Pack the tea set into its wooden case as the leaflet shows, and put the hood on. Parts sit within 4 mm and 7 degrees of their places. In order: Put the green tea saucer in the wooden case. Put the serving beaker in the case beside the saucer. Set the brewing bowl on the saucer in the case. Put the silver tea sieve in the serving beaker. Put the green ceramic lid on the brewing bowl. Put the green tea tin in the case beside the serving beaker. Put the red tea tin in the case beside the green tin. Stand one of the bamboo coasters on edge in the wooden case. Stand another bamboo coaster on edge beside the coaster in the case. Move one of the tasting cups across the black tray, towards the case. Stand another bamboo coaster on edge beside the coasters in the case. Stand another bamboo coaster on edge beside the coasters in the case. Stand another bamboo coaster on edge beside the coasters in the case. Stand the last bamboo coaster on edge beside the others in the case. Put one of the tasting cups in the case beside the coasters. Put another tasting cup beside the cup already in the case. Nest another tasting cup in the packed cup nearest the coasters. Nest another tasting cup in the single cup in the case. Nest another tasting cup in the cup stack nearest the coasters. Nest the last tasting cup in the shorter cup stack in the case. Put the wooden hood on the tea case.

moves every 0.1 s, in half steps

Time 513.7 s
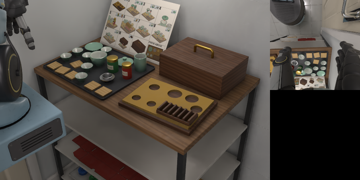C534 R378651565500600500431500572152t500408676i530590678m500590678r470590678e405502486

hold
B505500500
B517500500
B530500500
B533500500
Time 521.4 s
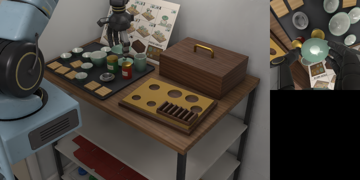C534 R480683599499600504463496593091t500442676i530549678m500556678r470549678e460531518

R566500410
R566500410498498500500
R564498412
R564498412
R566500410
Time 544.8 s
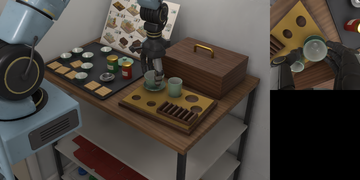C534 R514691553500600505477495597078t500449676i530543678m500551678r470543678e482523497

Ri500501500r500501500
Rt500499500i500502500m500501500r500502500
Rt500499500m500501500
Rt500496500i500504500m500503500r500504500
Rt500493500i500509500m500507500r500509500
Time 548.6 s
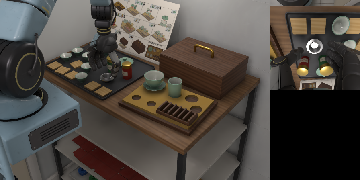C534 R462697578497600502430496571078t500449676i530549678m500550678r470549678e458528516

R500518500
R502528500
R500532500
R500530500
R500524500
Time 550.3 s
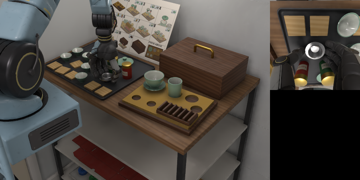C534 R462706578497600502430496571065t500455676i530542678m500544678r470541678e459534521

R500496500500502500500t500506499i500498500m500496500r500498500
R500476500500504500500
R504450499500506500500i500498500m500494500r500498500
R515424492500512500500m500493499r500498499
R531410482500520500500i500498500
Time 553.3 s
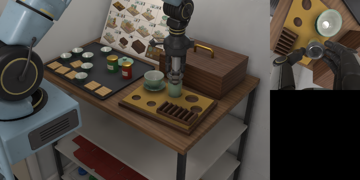C534 R535684541499600504509496600063t500457676i530538678m500544678r470538677e487521489

R503520494
R502520498
R500520500
R500518500
R500510498
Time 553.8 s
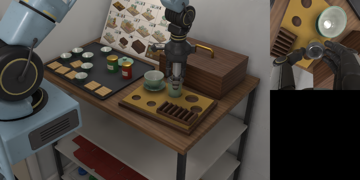C534 R535689540498600505509495599063t500457676i530538678m500544678r470538677e491524489

hold
R498500500
hold
Rt500503500m500495499
Rt500501500m500498500
Rt500499500m500501500
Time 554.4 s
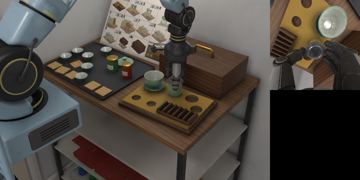C534 R535689540498600505509495599064t500457676i530538678m500544678r470538677e491524489

Ri500501500r500501500
Rt500499500i500502500m500501500r500502500
Rt500499500m500501500
Rt500497500i500504500m500503500r500504500
Rt500494500i500508500m500505500r500507500
Rt500495500r500507501
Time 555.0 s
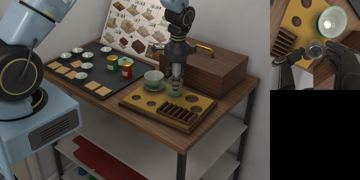C534 R535689540498600505509495599073t500453676i530544678m500549678r470544677e491524489

Rm500502500
Rm500499500
Rm500498500
Rr500501500
R500498502
R501496504
R501484504
R500472502
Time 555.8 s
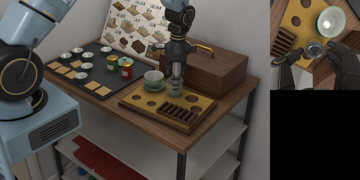C534 R535688541498600505509495599074t500451676i530547678m500548678r470547678e490524489

R498468500
R500472498
hold
R500496500
hold
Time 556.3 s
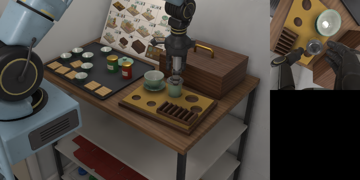C534 R535683541498600505509495599074t500451676i530547678m500548678r470547678e488520487

hold
R487488519t500502500i500498500m500498500r500498500
R472480541500498500500t500505500i500495500m500495500r500495500
R453482568500494500500t500509500i500491500m500492500r500491500
R440492585500494500500t500511500i500489500m500489500r500489500
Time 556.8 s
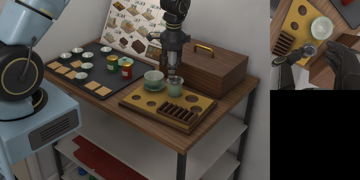C534 R530680548498600505507495600066t500455676i530543678m500544678r470543678e484519490

R437498593500494498500t500512500i500489500m500488500r500489500
R435500594502492498500t500512500i500489500m500488500r500488500
R433500592502492500500t500511500i500490500m500488500r500494500e459516551
R435500592502492500500t500505500i500495500m500494500r500495500e457518551
R435500594502492498500t500501500i500499500m500499500r500499500e459520549
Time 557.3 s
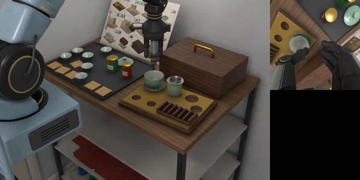C534 R514680570498600506502495600036t500469676i530528678m500528679r470530678e473523503

R435498592500492498500t500504499i500498499m500497499r500496499
R437498593500494500500t500501500i500499500m500498500r500498500
R437500595502494500500t500502500m500498500
R435502592502492498500t500506498i500497499m500497499r500497499
R436506590502492498500t500501500i500500501m500499500r500499500
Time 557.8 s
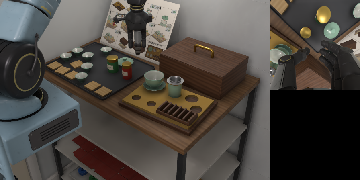C534 R495680597499600506494494600030t500472675i530526678m500525678r470526678e464530515

R438516591502492500500i500499500m500501500r500499500
R442534585502494500500m500501500
R453554568502494498500
R465566550502494498500
R482562526
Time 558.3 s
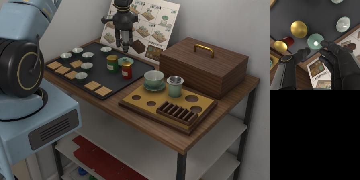C534 R482688615499600506488494599029t500473675i530526678m500525678r470526678e457544528

R495550509
R500526500
hold
R500498500502498500500
hold
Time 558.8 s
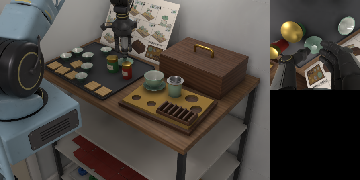C534 R480697617499600507488493599029t500473676i530526678m500525678r470526678e458549531

hold
R502514500500502500500
R502530498
R500536498
R500530500
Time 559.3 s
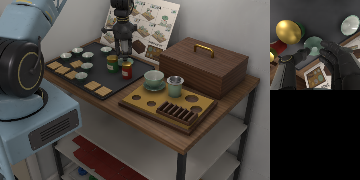C534 R481701617499600507488493599029t500473676i530526678m500525678r470526678e458552532

R500516500
hold
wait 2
Rt500501500i500499500m500499500r500499500
Rt500504500i500495500m500495500r500495500
Rt500508500i500492500m500492500r500492500
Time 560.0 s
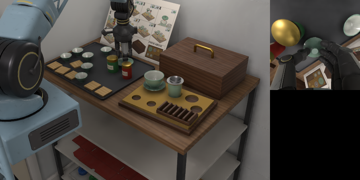C534 R481703617499600507488493599028t500473676i530525678m500524678r470524678e459553533

Rt500510500i500490500m500490500r500490500
Rt500501500i500501500m500500499r500501500
Rt500503498i500502499m500499498r500502499
R500498498t500502498m500499498r500502499
R500476498t500505498i500497499m500495499r500497499
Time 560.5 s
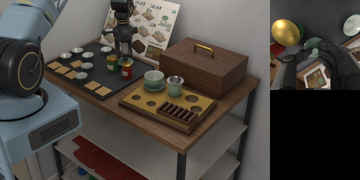C534 R481703617499600507488493599020t500479675i530520677m500522677r470520677e458553533

R503450496
R508420485t500504499
R516408468
R527412447m500495499
R536428428500498500500
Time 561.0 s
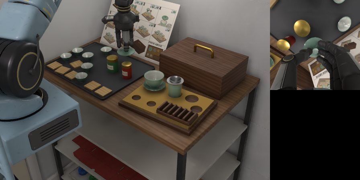C534 R484685611499600508488492599018t500480675i530517677m500521678r470517677e459538524

R544448413e518432440
R549464406e522442442
R552480400e527454445
R552490400498498502500e531462446
R552496398
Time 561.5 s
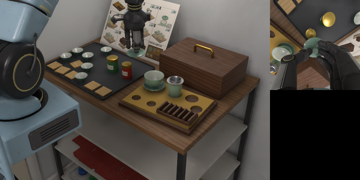C534 R495676590499600508487492599018t500480675i530517677m500521678r470517677e465523508

R552498400
R552498400
R551500402
R547504407
R541510419
